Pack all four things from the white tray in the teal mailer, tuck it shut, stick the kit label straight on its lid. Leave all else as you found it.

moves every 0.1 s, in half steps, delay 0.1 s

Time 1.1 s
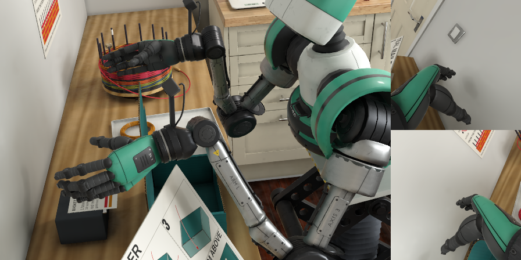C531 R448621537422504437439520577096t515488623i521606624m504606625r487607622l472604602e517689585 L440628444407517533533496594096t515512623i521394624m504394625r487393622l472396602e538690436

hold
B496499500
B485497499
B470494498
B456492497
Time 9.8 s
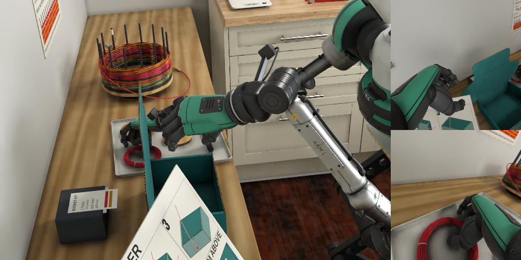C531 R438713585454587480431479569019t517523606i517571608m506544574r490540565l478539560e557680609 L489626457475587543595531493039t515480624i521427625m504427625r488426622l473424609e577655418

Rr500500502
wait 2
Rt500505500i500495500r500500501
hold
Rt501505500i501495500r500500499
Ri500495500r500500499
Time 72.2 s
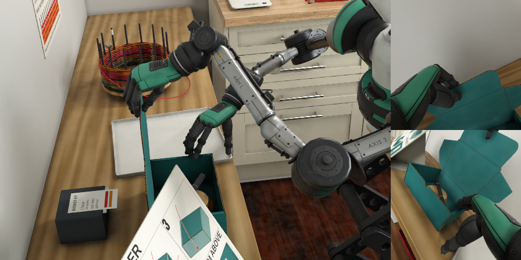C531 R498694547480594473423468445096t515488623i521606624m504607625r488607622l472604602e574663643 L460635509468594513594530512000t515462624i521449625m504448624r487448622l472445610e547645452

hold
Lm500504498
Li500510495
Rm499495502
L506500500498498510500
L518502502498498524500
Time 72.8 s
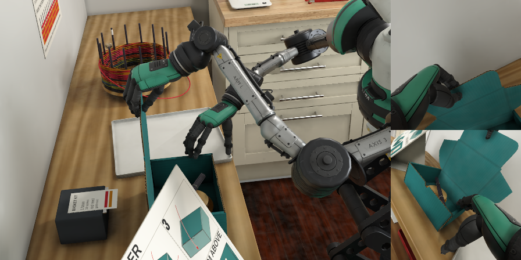C531 R498693547480594473423468445096t515488623i521606624m504607625r488607622l472604602e574663643 L460635509468594514594531512000t515462624i521449625m504448624r487449622l472445610e547645452

Rm500495501 L528506502496498536500
L532508504496500540500
L530512506496500540500
L530514506496500538500
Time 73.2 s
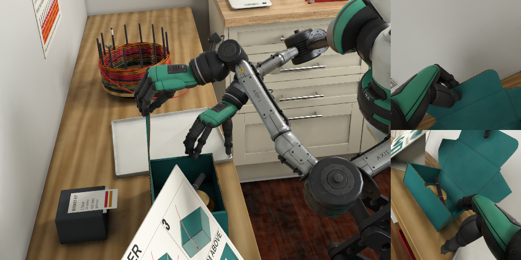C531 R498693547480594473423468445096t515488623i521606624m504606626r488607622l472604602e574663643 L465636509446584510584553511000t515462624i521449625m504448624r487449622l472445610e551651445

L532520506496500538500
Rm500495500 L534526506496500538500
L534532506496498536500t502478491r501506497
L532538506496498532500e536538478
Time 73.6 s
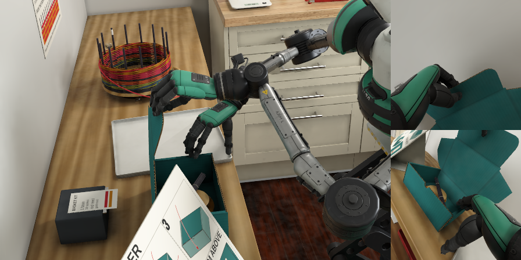C531 R498693547480594473423468445096t515488623i521606624m504606625r488607622l472604602e574663643 L471637509426566508567574509000t515462624i521448625m504448624r487448622l472444610e558659439

L528544504498500526500
L524550504498500520500
Rm501495501 L520556504498498516500t502481492m500505497l501504499
L514554504500498514500
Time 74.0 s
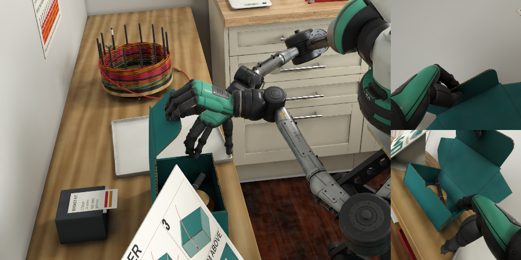C531 R498693547480594474423468445096t515488623i521606624m504606625r488607622l472604602e574663643 L478642510415552506552585507000t515460624i521448625m504448625r487448622l472446609e566666435

L508542502500500510500
L502526502
Lt502479492i499509497
hold
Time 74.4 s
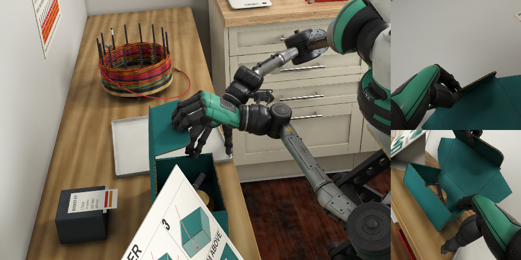C531 R498693547480594474423468445096t515488623i521606624m504606625r488607622l472604602e574663643 L480647510411546506546589506000t515462624i521449625m504448624r487448622l473449609e570670434

Rm500496501
hold
L496512500t502486495i500506498m500503499r501504498
L496522500t500497499i500501500m500501500r500501500
L496532500t500501500i500499500m500499500r500499500l500499500
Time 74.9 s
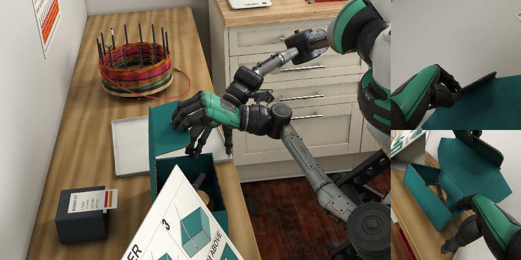C531 R498693547480594474423468445096t515488623i521606624m504606625r488607622l472604602e574663643 L480648510411545506546589506000t515462624i521449625m504448624r487448622l473449609e570670434

L496538500t500501500i500499500m500499500r500499500l500498500
L498536500502498494500t500501499i500499499m500499499r500499499l500497500e504504500
L498536500t500500499i500499499m500499499r500499499l500497500
Rm500496502 L498536500502500492500t501503499i500490500m500495499r500495500l500494500
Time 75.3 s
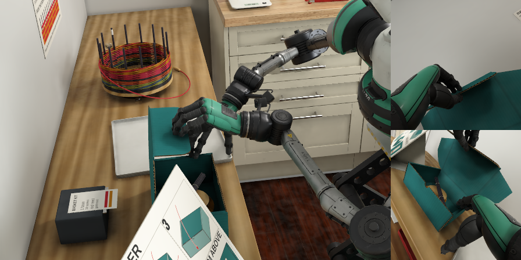C531 R498693547480594474423468445096t515488623i521606624m504606625r488607622l472604602e574663643 L480652510411546506546589506008t514468625i521446626m503443625r486444623l473447609e572672434

L498538500502500492500t501508499i500484500m501489500r501485499l500486500
L496536500502500490500t502514499i499480499m501487499r501485498l499482501
L496534500502500490500t501511499i500488499m501485499r502488497
L494532500500500490500t500505500i500496500m501490499r501493499l500491500
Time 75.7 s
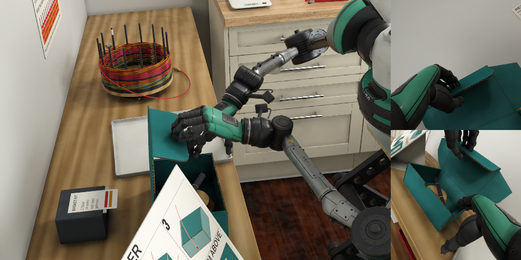C531 R498693547480594474423468445096t515488623i521606624m504606626r488607622l472604602e574663643 L481658510413549506549587507031t515476624i521431625m504429625r487430622l473433609e573673434

Rm500496500 L490532500500500488500t500500501r501498500
L488528500502500488500m501500501r500502501
L490518500t500499500m500502500r500504501
Lm500504501r500505501
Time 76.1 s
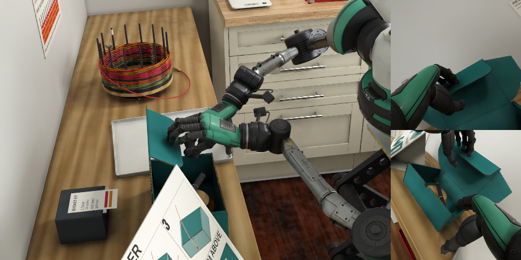C531 R498693547480594474423468445096t515488623i521606624m504606625r488607622l472604602e574663643 L480663510416554506554584507044t515481625i521426625m505418624r488421621l473424609e573674434

Lm500506500r500506500
Lm500506500
Lm500506500r500505499
Rt500502501i500498501 Lm499505500r500504499
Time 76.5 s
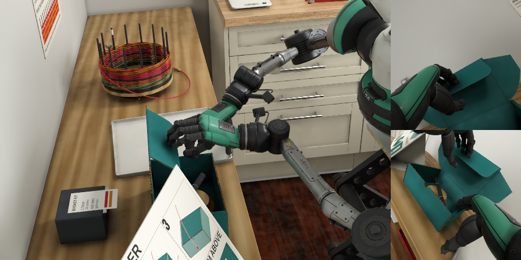C531 R498693547480594474423468445096t515488623i521606624m504606625r488607622l472604602e574663643 L480663510416554507555583508041t515480624i521426625m505422625r488425622l473424609e573674434

R500492502t500511501i500489501m500493500r500494500l500496502 L506492500m499505500
R500476502t500516501i500483501m500488500r500489500l501491504 L522468500500500496500m499506500r500499500e494488494
R494454504498504496500t500513501m500488500r500489500 L530436494504500490500r500498501e488476486
R486436506496506494500i500489500m500504500r500489500l500496502 L530414486508502484500r500497501e484464482
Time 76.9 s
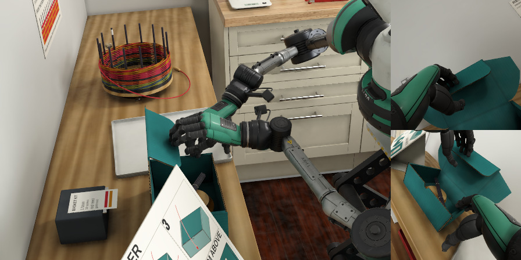C531 R498692547480595474422469445086t515496624i521595625m504600625r488600622l472600605e573662643 L481661511417555507556583508039t515480624i521426625m504426625r488428621l473424609e573673434

R478430512494510492500i500488500m500508500r500489500l500495503 L518410472512504476500e482454478
R470428516492514490500t500501498i500487500r500489500l500490503 L504418460514506470500m500499500e484448474
R466430518490516488500t500507499i500488500r500489500l500485502 L488436448512504464500m500498500e486446472
R464428518488516488500t500509499i500488500r500488500l500485501 L480452440504502462500
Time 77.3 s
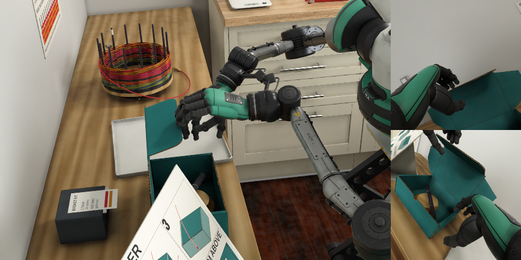C531 R494679549483594471417471452072t515504625i521579625m504603625r488586622l472591608e570659643 L486645506426566513567573512038t515480624i521426625m504429625r488426622l473424609e570665429

R464428518488516488500t500510500i500496500r500488500l500488500 L476466432498498460500
R464428518488518488500t500511500i500495500r500489500l500490500 L474474432496498458500
R464428518490518490500t500510500r500494500l500495500 L470478432496498458500
R464432518490518490500t500510500r500496500l500496500 L464482436494498460500
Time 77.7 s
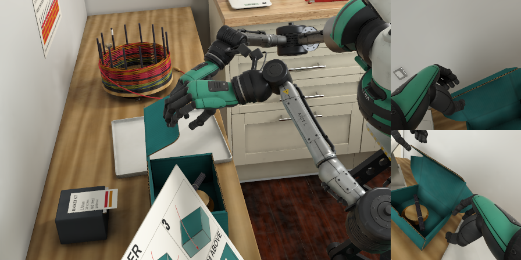C531 R487664553488593465410475464056t515516624i521570625m504603625r488571622l472573609e564656641 L482638493446583515584552513039t515480624i521426625m504427625r488426622l473424609e567655426

R458438514488518488500t500501500i500498500m500497500r500510500l500510500 L458488440494498460500
R448446510488518486500t501509498i500493498m500493500r500509500l500509500 L452494444494496460500
R438464500488518486500t500502500i501500500m500495500r500498499l500497500 L446500446494496460500
R430484492488520488500t500503500m500492500r500494499l500496500 L442506448494496462500
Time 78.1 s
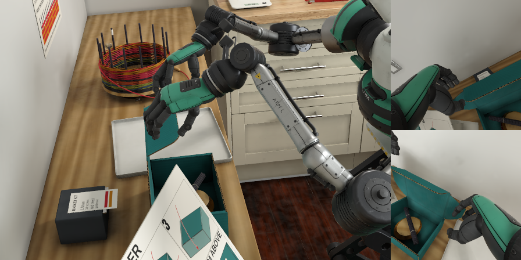C531 R478651555491591459405480478044t515524624i521565625m504600625r488576622l472578610e557653636 L475635481472595512596527513039t515480624i521426625m504427625r488426622l473424609e561646428

R428502484488520488500t499499501i500504501m500489500l500496500 L444526452494498464500
R430508482488518490500m500488500r500497500l501497500 L452550454496498468500
R442512484492514492500m500488500 L466566464496498478500
R456510486494510494500m500488500e480494474 L484568478498498490500
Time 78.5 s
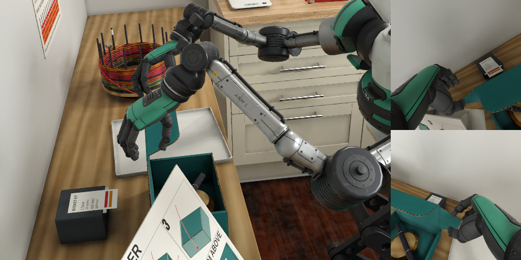C531 R464650553494588452401488491037t515526624i521567625m504588625r488570621l472573610e549653626 L466641471498600508599501513039t515480624i521426625m504427625r488426622l473424609e554639436

R474504492496506498500m500488500 L498550490
R490502496m500488500
Rt501507499i500497500m500500499
Rt501517495i500492498m500500499 L500498502
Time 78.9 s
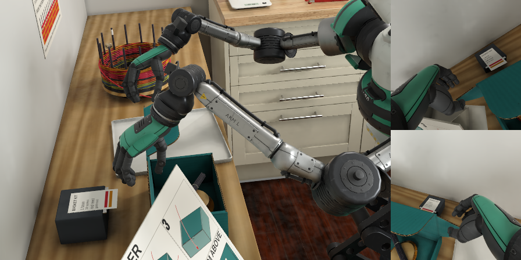C531 R458651551494586450400491496029t515526625i521567625m504573625r488568621l473570610e546652622 L464651468502600508599497514039t515480624i521426625m504427625r488426622l473424609e555643436

Rt500499500i500501500m500496500
R498504500t500501500i500499500m500496500r500496500l500496500 L500504500t500497500i500503500m500504500r500504500l500503500
R494516500500498498500t499494502i500501501 L506518500500498502500t500492500i500509500m500505500r500506500l500505500
R490532500m500496500 L512530500t500490500i500505500m500505500r500506500e516516482
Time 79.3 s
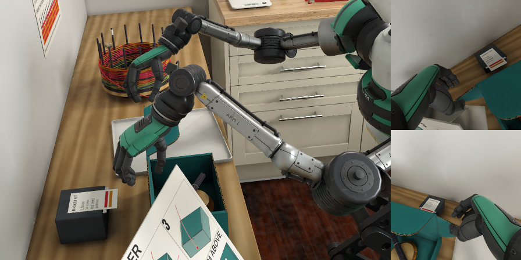C531 R458652551494586450401490496021t515532623i521565625m504570625r488567621l473569610e546652622 L464651468502600508599497514038t515480624i521427625m504427625r488426622l473425609e555643436

R492538498 L510538500t500496500i500505500m500505500r500506500l500505500
R496536498 L502534500500498500500t500497500i500503500m500505500r500505500l500505500
R500532500t500502500i500499500m500501500 L500532500m500501500
R500528500t501510498i500495499m500499500 L500526500t501488497i500507498m500503499
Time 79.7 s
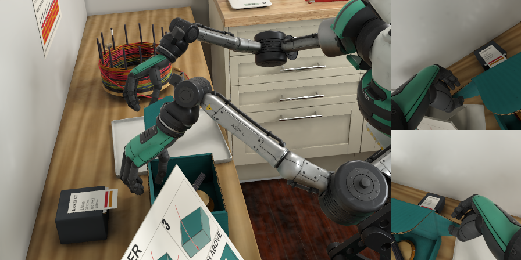C531 R457658550495586450400491495019t515531624i521563625m504566625r488564621l473566610e546655622 L465657468501600508599498515023t516472624i521434625m504434626r488434622l473431609e557646433

R500518500t500499500i500501500m500498500 L500516500t499500500i500501500m500501500l500501500
Rt500502500i500499500m500498500 L500508500t500493498i500504499m500504499
Rt500494501i500503500m500498500 Lt499505501i500497501m500499500
Rt500496501 Lt500503501m500499500
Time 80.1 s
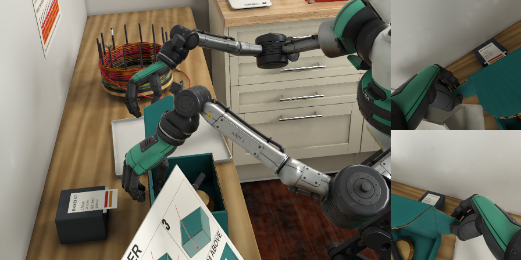C531 R456662550495586450400491495015t515534624i521562625m504565625r488564621l473566610e547656622 L465661468501600507599498516015t515467623i521438625m504437625r488436622l473433609e558648433

Ri500502500
Lt500502501
Rt500503500i500499500m500497500r500497500l500496500 Lt500498500i500503500m500503500r500504500l500503500
Rt500505500i500497501m500496501r500496500l500494500 Lt500495500i500505500m500504500r500506500l500505500
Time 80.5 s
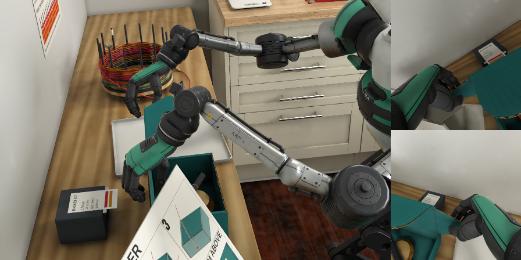C531 R456662550495586450400491495019t515530624i521564625m504564625r488564621l473566610e547656622 L465661468501600507599498516019t515470624i521436625m504436625r488436622l473434609e558648433

Rt500505500m500496501r500496500l500494500 Li500505500m500505500r500506500l500505500
Rt500505500i500496500m500495500r500495500l500494499 Lt500496500i500505500m500505500r500506500l500505500
Rt500505500i500494500m500494500r500496500l500494499 Lt500496500i500505500m500505500r500506500l500505500
Rt500505500i500494500m500494500r500495500l500494500 Lt500496500i500505500m500505500r500506499l500505500
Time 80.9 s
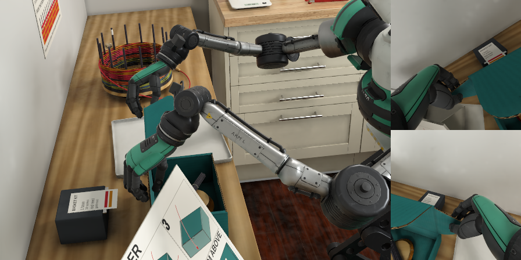C531 R456662550495586450400491495008t515536625i521560626m504558626r488558621l473558609e547656622 L465661468501600508599498516008t515465624i521442626m504442625r488444622l473440609e558648433

Rt500505500i500494500m500494500r500495500 Lt500496500i500506500m500505500l500505500
Rt500502500i500493500r500495500 Lt500498500i500505500m500505500r500501499l500505500
Rt500507497i500497498m500498498r500494500l500497500 Lt500496499i500502499m500500499r500501499l500505500
Rt501514494i500495497m500497497r500499499 Lt501490496i499504497m501501498r500501499
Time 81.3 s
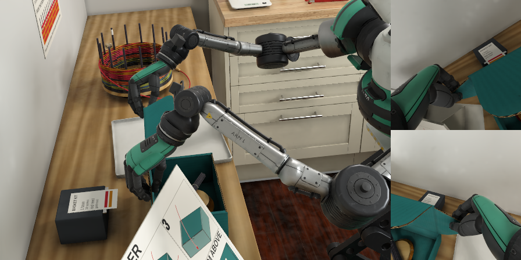C531 R456662550495586450400491495000t515538625i521553626m504553626r488553622l472553609e547656622 L465661468501600508599498516001t515463625i521447626m504447626r488447622l472446609e558648433

Rt502519492i499494496m500497497r500498499 Lt502483493i499507496m501502498
Ri499493497m500496498r500497499 Lr500502499
Rt501516494i499492497r500498499l500499500 Li499509497m500504499
Rr501497499 Lt501486495
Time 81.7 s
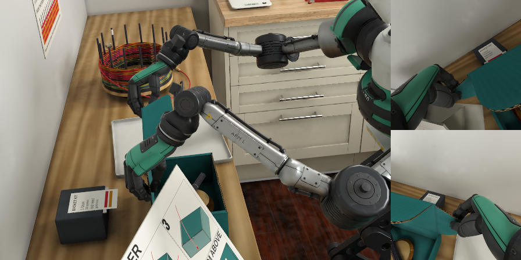C531 R456662550495586450400491495000t515541624i520554625m504554625r487553622l472551609e547656622 L465661468501600507599498516000t516460623i521447625m504446625r487447621l473449609e558648433

Lm500504498
Li500509496
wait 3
L502498500
R502498502 L502496500
hold
hold
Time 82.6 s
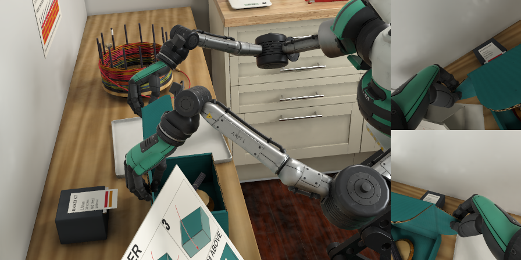C531 R456662550495586450401491495000t515540624i520554625m504553625r488553622l472550609e547656622 L465661468501600507599498516000t516460624i521447625m504447624r487447621l473449609e558648433

hold
R502498512t501514494r500497498 L500498510t501487495i499508497m500503499r501502499
R504498524500504500500t501513495i500493497 L502498522500496502500t500488496i499507497m500502499
R506500538498510498500t501511496i500494498m500497499 L504500536500492502500t500490496
R510500546496514498500t500511496r500498499 L508500544500490502500t500491497i499506498m500502499r500501499
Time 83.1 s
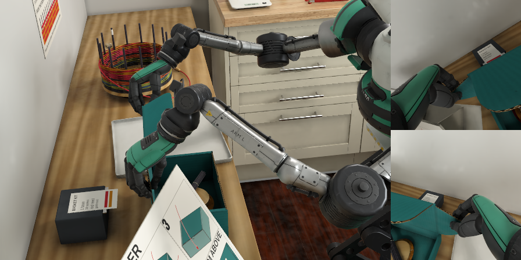C531 R457662553494586450400491497000t515540624i521554625m504553625r487553621l472550609e548656623 L465661471500600508599498517000t516461624i521447625m504447625r488447621l473449609e557648434

R516500546496518498500t500510496i500495498 L510498548500484504500i500505498
R522500542494524498500t500510497r501498499 L514498546498478506500t500491497
R524500530494530496500i500496499 L518500540498472506500m500501499
R524500520492534496500m500498499 L520500534498468506500i499504498
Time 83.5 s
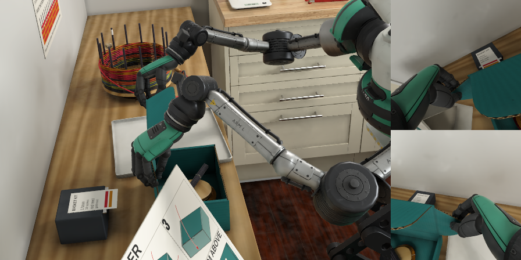C531 R460662562488584448401493511000t515539624i521553625m504553625r487553622l472550609e553657630 L467661480497600507596501529000t515461624i521448625m504446625r488446621l473449609e555649437

R524502506494536496500i499497499 L520500526500464506500t501492497i499503499
R524502494494538498500t501510497 L518500520500462506500
R524504486494538498500 L518500518500462504500t502492498e486496522
R524504484492538498500m501497499e496508490 L518500518500464504500t503493498m500503499
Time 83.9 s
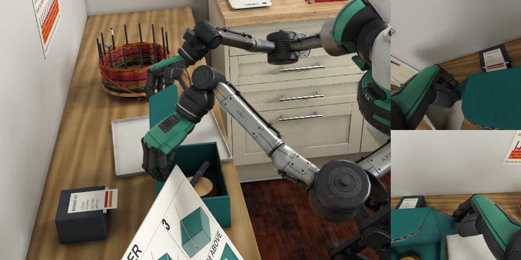C531 R464662564476583449407495536000t514540624i521553625m503554626r488555622l472550609e557659632 L470661484491600505585505552000t514461623i521447625m504445625r487445621l473449609e553650441

R522504484492534498500 L516500518502466506500
R520504482492530500500 L516502518508470510500i500506498
R518504482494526500500 L516502514516474514500
R516504482496524498500 L514502510524480518500
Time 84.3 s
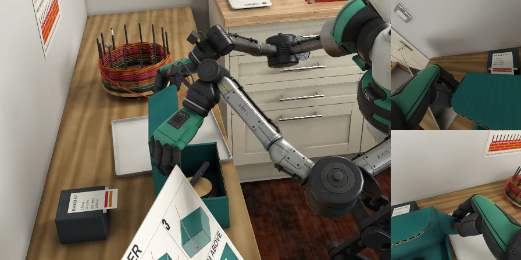C531 R468662562464580452418497557000t514540624i520554625m504554626r488554621l472550609e556660631 L473661487485599505571507570000t515460624i521446626m503446625r488447620l473449609e552651444

R512504482496520498500 L512502508526482520500r500499501
R510504482496518500500 L512502508526484522500
R510504484496518500500t502508497i500495498 L512502510526484522500
R510504484496516500500 L512504510526486524500
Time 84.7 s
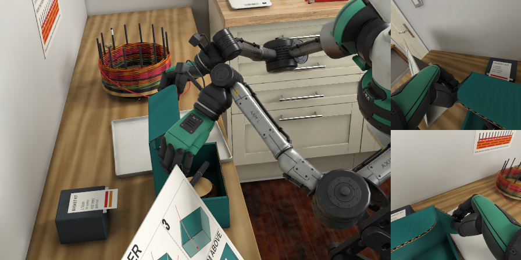C531 R470662560457579456427499568000t514541624i520555625m504554626r488553621l472550609e554662627 L475662488469593519560504580000t516460623i521445626m503447624r488446621l473449609e555656443

R510504484496514500500 L512504510526486526500
R508504484496512500500 L510504510524488526500i499509497m501501500
R508504486496508500500 L508504508520492524500
R506502488498504500500 L506502508516498520500
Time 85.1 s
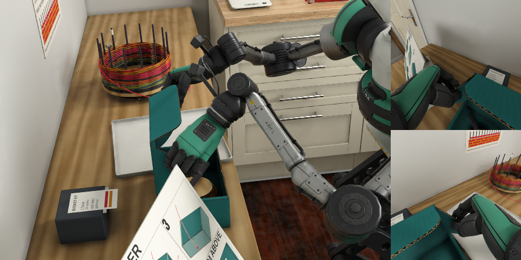C531 R471663558452577458434500575000t515541624i521555625m504554625r488552621l472550609e553664624 L477662490451582529551500586000t516460623i521444626m504447625r488446621l473449609e560663440

L504502506510500512500
L502500504
R500502494i500493498r500501500
hold
Lt499495498
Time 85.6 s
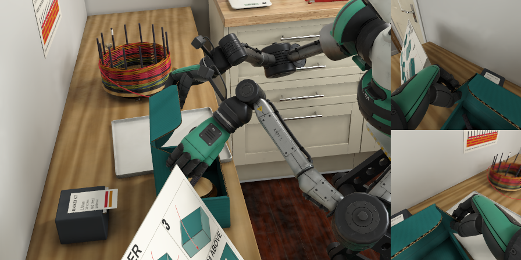C531 R472663558451577458436501576000t515541624i521556626m504554625r488552621l472550609e552664623 L477662491445577533550499586000t516460624i521444626m504447625r488446621l473449609e563667438

R502502492t502512495i499491496m500496498 L502500506502502500500t500490497i499513495m500502499r500501500
R508504488498500500500t502514495i499490496 L506500510504500502500t500488496i499514494m500503499
R512504482494502500500 L510500518504498502500l500501500e498502502
R516504476494502500500 L512500522506498502500t500488495r500501499
R518502472494502502500i499489496e496504490 L512500526506500504500
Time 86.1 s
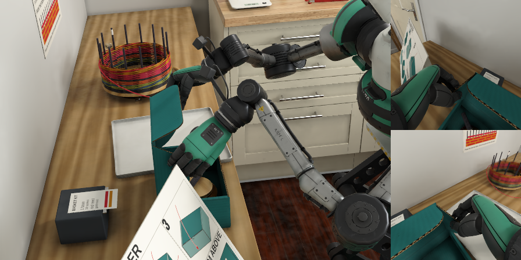C531 R473663557451576458437502577000t516541624i521556626m504553625r488552621l472550609e552665622 L478662492444576534549498587000t516459624i521444626m504447624r488447621l472449609e563667439

R518502470492500502500i500490496 L512502528506500504500i500513495r500501500
R514502468492498502500 L510502532506502504500m500501500
R512504466492496502500t498514495 L508502534508504504500
R508502464t496513495i499486495 L504502534t496488496m500502499
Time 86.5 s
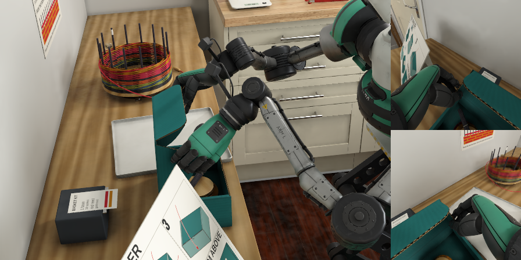C531 R476663553448573456439504579001t519541624i521560626m504554626r488552621l472550609e552666620 L480662496441573535547496588001t519460623i521441627m504447625r488448621l473450609e563668441

R506502464496494500500t494512495i499484495 L500500532t494489496m500504498r500501500
R504502468 L498500528
Rt492512495 Lt492490496
L500502520
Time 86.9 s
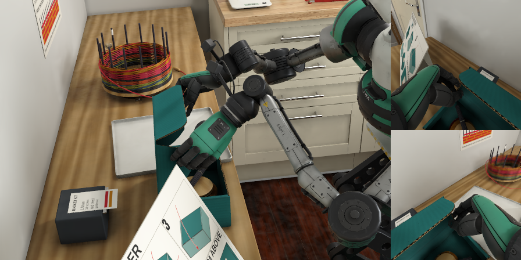C531 R476663550446572456440504580005t521541624i519565628m504557627r488552621l472550609e551667618 L480662499440572535546495589004t520459624i521436628m504445626r488449621l473450609e562669443

hold
Rt490511495i501479494m501492496 Lt491490496r500501500
R502506482
R512510482496490502500 L510506516504510504500
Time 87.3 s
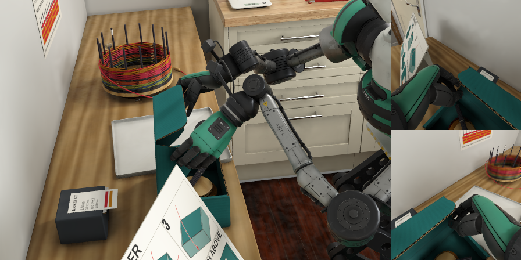C531 R477663549446572456441504580005t520541624i519566628m504557627r488552621l472550609e551667617 L480662499440572535545495589005t520459624i521435628m504444626r488449621l473450609e562669444

R522518480496490506500 L520514516502510508500
R534526478496490510500 L532522512502510512500
R540534476496490514500 L538528512502510514500
R542540474496490514500t498516494 L540534508502510516500
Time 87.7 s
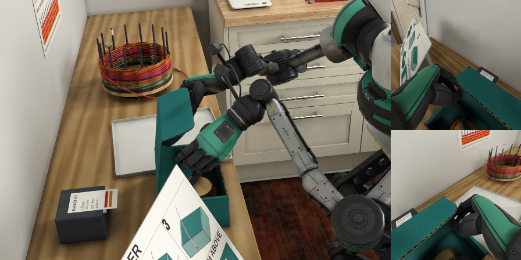C531 R480664549443569456441502580006t519540624i520566628m504557626r488552621l472550609e553669619 L483664499437569535545497589005t518460624i521435628m504445626r488450621l473450609e565671441

R540542470496488514500e532520520 L538536504500510516500e548516460
R538546470498484514500e534514526 L536540500500516516500
R534546472500478514500 L534540498498520516500
R530548480500476514500 L530542494496524514500
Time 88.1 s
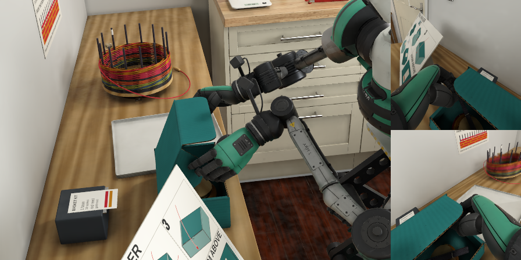C531 R487671547436561454439495579005t522541624i520569628m504554625r488552621l472550609e559673623 L491670498429561535547504588006t516461624i522436628m504446626r488450621l473450609e574675434

R526544488500476512500t494514494i500476493m500497499 L526542492496522512500i498522493m500503499r500501500
R520540492502478510500 L520538490496520510500
R514534492502480508500 L516532492498518508500
R508522490 L508520498
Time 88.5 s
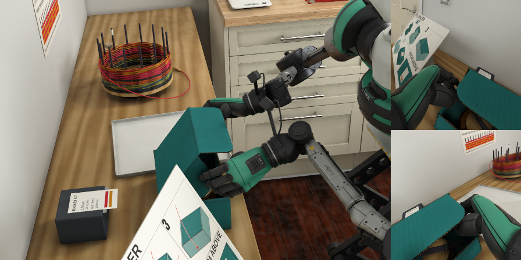C531 R492678547434556449433487573004t522542624i520569629m504552624r488552621l472550609e567674631 L496677495427555540555512583006t514463624i523437628m504446626r488451621l473450609e586674425

L504512504t499486495r500501500
hold
Rt493515494m500499500
Lt501485495m501502499r500501500
R502504494t492511495i500478494m500501500 L500506502t501489496i498518494m501501499
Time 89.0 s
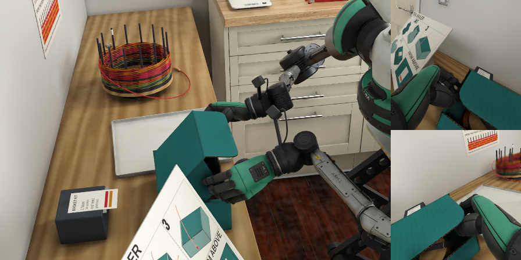C531 R492680547435554447431485571004t521541624i520569628m504552625r488552621l472550609e570673633 L497679494427553543557514581007t513463625i523437628m503446626r488452621l473450609e590673422

R500504504t492508497i501480495m500501501r500501500 L502504492t501491497i498516495
R500504508t492506497i501481495m500502501 L502504488t501493498i498515496m500499500
Rt493505498i500483496 L502504492t501493498i498513496m500501499
Ri499486496r500502501 Lt501493498
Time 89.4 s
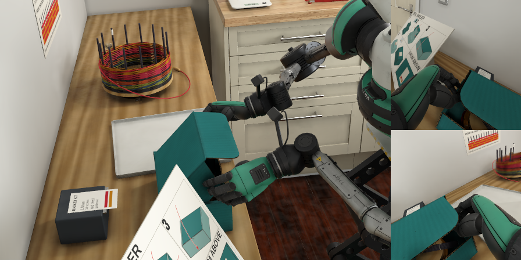C531 R492680549436555446430486570005t518539624i522565628m504554625r488553621l472550609e571672635 L497679492427553543558514580008t514465625i522439628m504446625r488453621l473450609e591672420

Rt496505499i499488497 Lt501494499i499511497
Rt497505499m500499500 Lr500499500
Rt497505499 Lt501495499i500508498
Rt498505498i500489497 Lt500498499i500503499r500500501
Lt500500499i499500500m500499500r500501500l500499500
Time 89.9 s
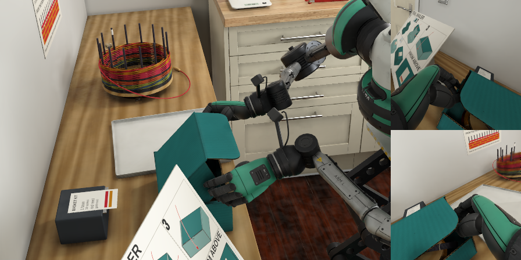C531 R493680549436555446429486569007t517538625i521565628m504554626r488555622l472550609e571672635 L497679492428554544559513580008t515466625i522440628m504447624r488452621l473450609e591671420

Lt500501500i499499500m500498500r500499500l500498500
Lt500502500i500498499m500497500r500498499l500497500
Rt498505499 Lt499503500i500498499m500497500r500496500l500497500
Rt499505499 Lt500505500i500494499m500494501r500492500l500494500
Lt500508499i500491498m500488501r500482501l500485500
